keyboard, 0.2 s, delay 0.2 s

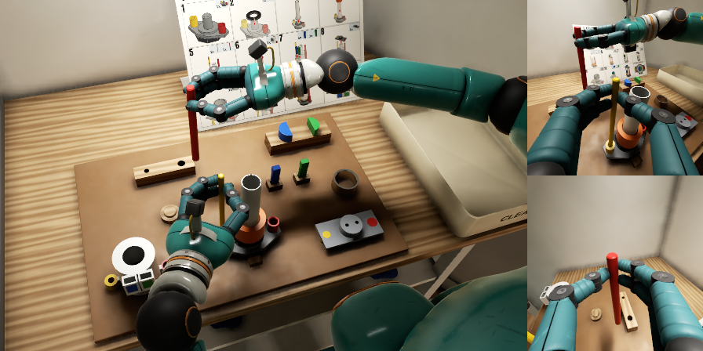R -83 526 563, -97 19 -12, -12 0 99, 8, tips 0 -15 144, 12 10 146, -12 10 146. L -34 569 410, 19 21 96, 98 -2 -20, 2, tips 0 10 145, 12 -9 146, -12 -10 146. Base. Camera 770, 4 79 61, 100 -6 0

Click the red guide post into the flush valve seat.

R> d36 r8 s28 q3 x8 L> x2
